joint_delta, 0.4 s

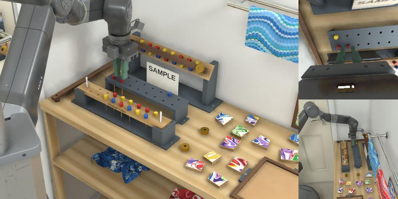R joints 41 60 50 0 70 23, 520 -492 91, -1 0 -100, -90 -43 0, 20. Torso joints 394. Camera -747 37 944, 73 -37 -57, -44 -90 1

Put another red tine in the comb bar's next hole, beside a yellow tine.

R501517500500481499500
